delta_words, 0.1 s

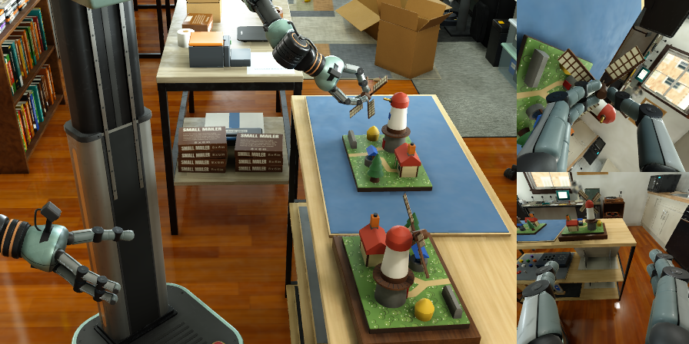R -226 672 788, 96 29 0, 1 -3 -100, 126, tips 0 -75 146, 12 74 147, -12 74 147. L 273 707 1504, 82 56 14, 43 -76 48, 7, tips 0 13 145, 12 -10 146, -12 -12 146. Base. Camera 862, 0 53 85, 100 0 0

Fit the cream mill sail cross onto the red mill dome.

R right 0 tipaway 0i500500500 L left 10 up 9 near 18 tipaway 6 cw 6 tipright 5 close 7t500488495i500510496m500508497 B500500500
